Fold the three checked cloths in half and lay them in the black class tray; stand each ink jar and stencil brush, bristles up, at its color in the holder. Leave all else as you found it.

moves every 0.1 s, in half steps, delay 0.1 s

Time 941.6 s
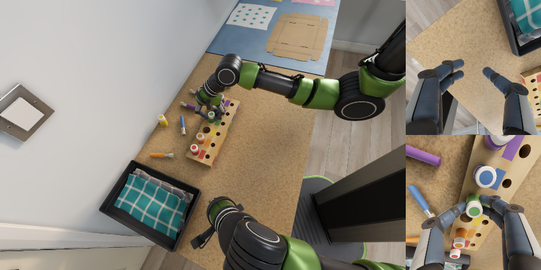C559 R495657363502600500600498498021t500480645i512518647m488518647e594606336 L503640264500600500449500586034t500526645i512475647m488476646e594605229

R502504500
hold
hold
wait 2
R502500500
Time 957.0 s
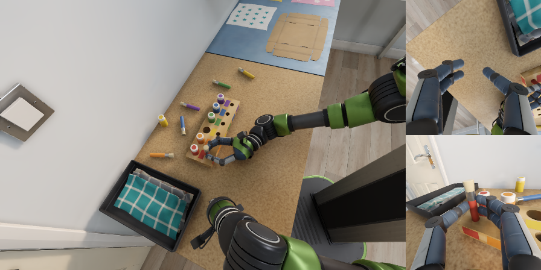C559 R493655323400501491491505599011t500485645i512512646m488514646e615604331 L503640264500600500449500586034t500526645i512475647m488476646e594605229

hold
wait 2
Rt500505499i500493498m500496499
Rt500501500i500499500m500499500
Rt500499500i500501500m500502500
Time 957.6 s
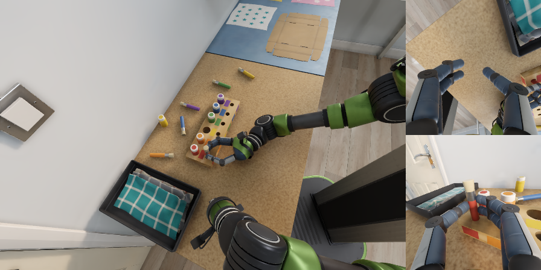C559 R493655323400501491491505599012t500484645i512512647m488514646e614604331 L503640264500600500449500586034t500526645i512475647m488476646e594605229

Rt500498500i500503500m500503500
Rt500496499i500504499m500504499
Rt500492500i500511500m500508500
Rt500486500i500516500m500514500
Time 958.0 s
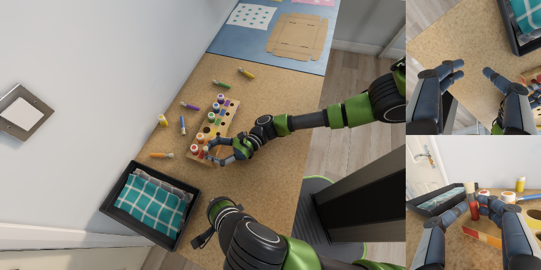C559 R493655323400501491491505599018t500481645i512515646m488517646e614604331 L503640264500600500449500586034t500526645i512475647m488476646e594605229

hold
hold
Ri500504500
hold
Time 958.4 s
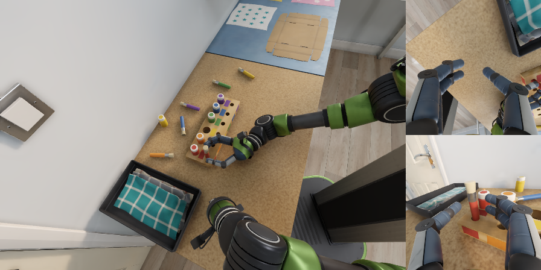C559 R493655323400501491491505599044t500469645i512530647m488530646e615604331 L503640264500600500449500586034t500526645i512475647m488476646e594605229

hold
hold
hold
hold
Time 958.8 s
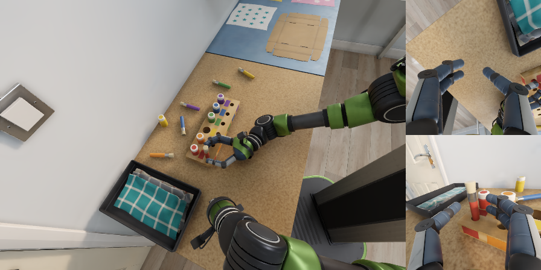C559 R493655323400501491491505599045t500468645i512531647m488530646e615604331 L503640264500600500449500586034t500526645i512475647m488476646e594605229

hold
R506492499
R512478500
R514456500
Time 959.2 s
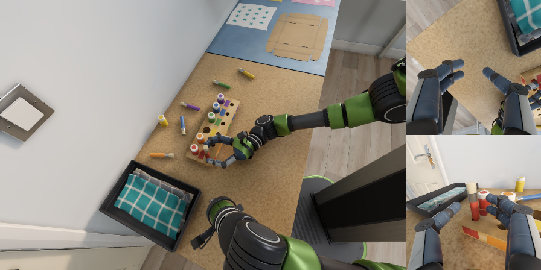C559 R493654323400501491491505599045t500468645i512531647m488530646e616604331 L503640264500600500449500586034t500526645i512475647m488476646e594605229

R514434500504500501500
R505424503513496506500
R495430505524492511500
R483444508534486516500
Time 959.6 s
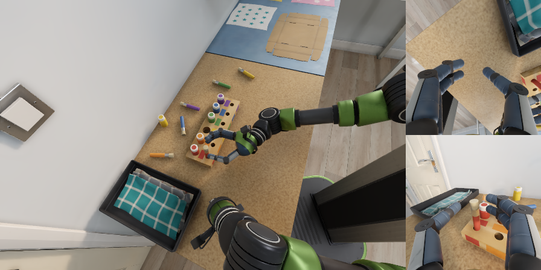C559 R494643323401499489489499599045t500468645i512531647m488530646e622602329 L503640264500600500449500586034t500526645i512475647m488476646e594605229

R481458511538482515500
R482470513540480513500
R485482512540480511500
R487488512542478509500
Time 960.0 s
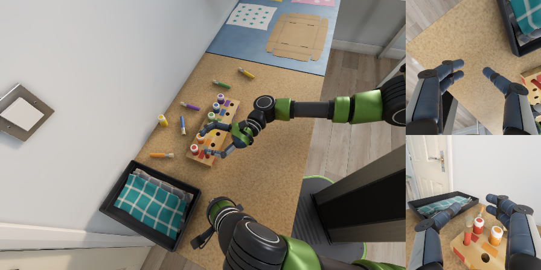C559 R491637325403495477479474594045t500468645i512531647m488530646e617603328 L503640264500600500449500586034t500526645i512475647m488476646e594605229

R489496510541478507500
R487498508541478505500
R485498506541476505500
R481494509541476507500
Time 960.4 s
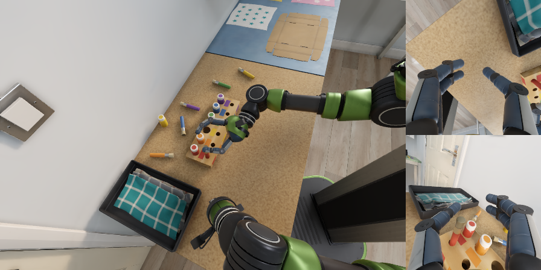C559 R488636326407499463468452582045t500468645i512531647m488530646e611605329 L503640264500600500449500586034t500526645i512475647m488476646e594605229

R481492509540476509500
R479488511540476511500
R480486513538476511500
R478486517540478511500
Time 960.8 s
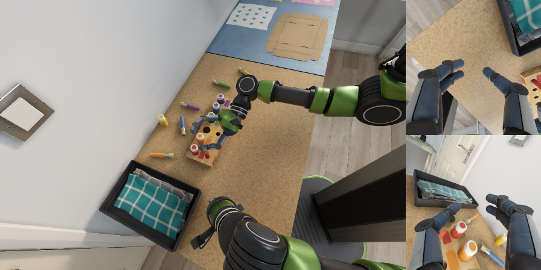C559 R485635328413504450461432562045t500468645i512531647m488530646e604606332 L503640264500600500449500586034t500526645i512475647m488476646e594605229

R476486519540478513500
R477488521540478511500
R477492523540478511500
R477494525542478509500
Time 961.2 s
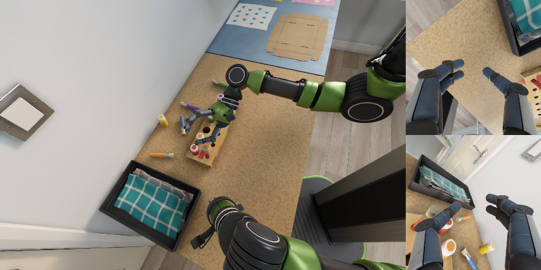C559 R481633331420511441460417539045t500468645i512531647m488530646e597606335 L503640264500600500449500586034t500526645i512475647m488476646e594605229

R477496523542478509500
R479496521541478507500
R478496519539476507500
R478496519539476505500
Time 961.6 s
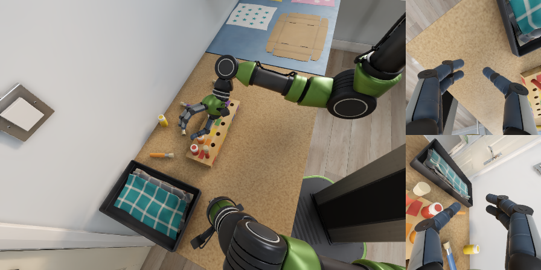C559 R477633335427521435460410515045t500468645i512531647m488530646e591606337 L503640264500600500449500586034t500526645i512475647m488476646e594605229

R478496517539474505500
R476496517541474505500
R476494517541476505500
R474494520541476505500
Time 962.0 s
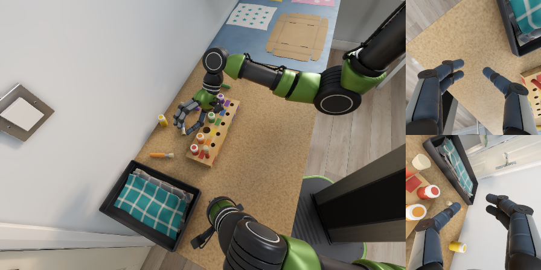C559 R473633338436535431463408488045t500468645i512531647m488530646e583605341 L503640264500600500449500586034t500526645i512475647m488476646e594605229

R475494522541478505500
R473494524541478505500
R473494524543478502500
R473498524543478502500
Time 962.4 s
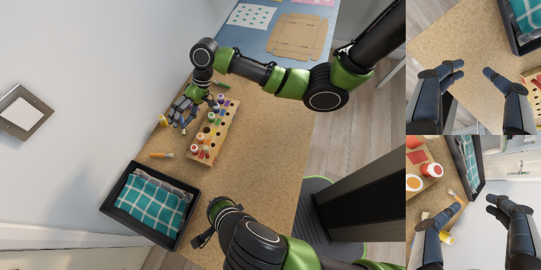C559 R468633342446552434469415458045t500468645i512531647m488530646e573603343 L503640264500600500449500586034t500526645i512475647m488476646e594605229

R475498522543478502500
R477502521540478501500
R477502521540476499500
R477502521542478498500
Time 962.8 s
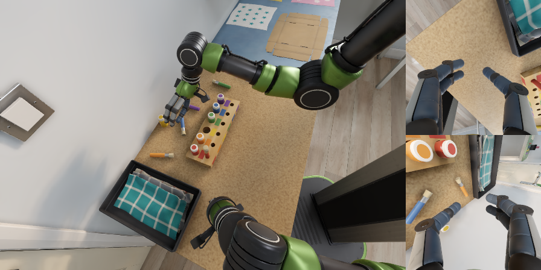C559 R464634346453565441476426437045t500468645i512531647m488530646e568602344 L503640264500600500449500586034t500526645i512475647m488476646e594605229

R475504522542480496500
R473504524544482496500
R470500528544484496500
R468498533546488496500
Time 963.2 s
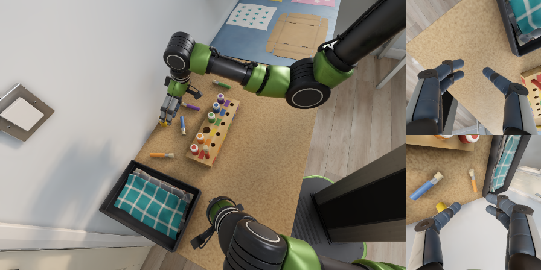C559 R459635351461580454484445418045t500468645i512531647m488530646e562599343 L503640264500600500449500586034t500526645i512475647m488476646e594605229

R466498533548492496500
R468500533548494494500
R470502530548494494500
R472504530546494494500
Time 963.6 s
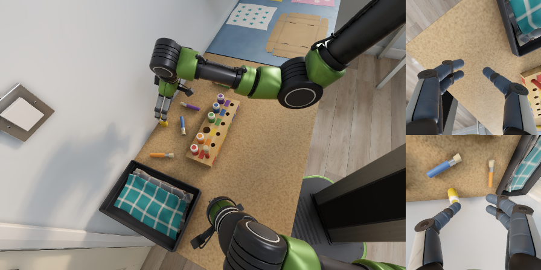C559 R453636358467592479488473404045t500468645i512531647m488530646e554596341 L503640264500600500449500586034t500526645i512475647m488476646e594605229

R473506528545492492500
R475512524545490492500
R473520522543486490500
R476534517535486489500
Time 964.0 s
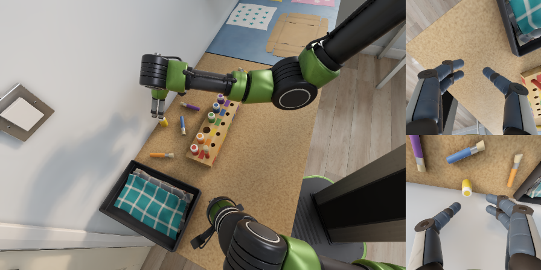C559 R449638362471596499492497400045t500468645i512531647m488530646e550594339 L503640264500600500449500586034t500526645i512475647m488476646e594605229

R480550515525488491500
R487556510513492494500
R495550505
R500534502
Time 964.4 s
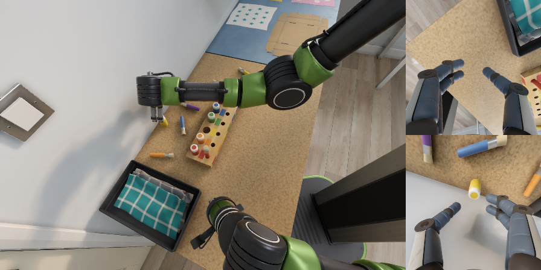C559 R445647365476597511499511401045t500468645i512531647m488530646e545591337 L503640264500600500449500586034t500526645i512475647m488476646e594605228

hold
R502504500
hold
hold
R498510500
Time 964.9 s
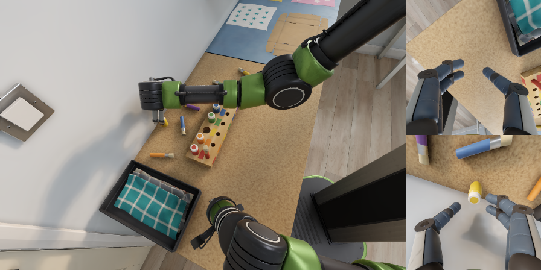C559 R445650365476596511499511401045t500468645i512531647m488530646e545591338 L503640264500600500449500586034t500526645i512475647m488476646e594605228

R494520503
R494532503
R494536503
R498538500
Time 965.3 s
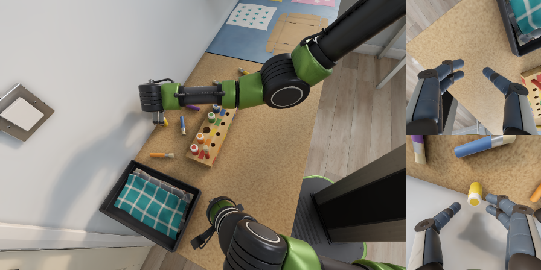C559 R444653366476596511499511401045t500468645i512531647m488530646e543590338 L503640264500600500449500586034t500526645i512475647m488476646e594605228

R500534500
R502522500
hold
hold
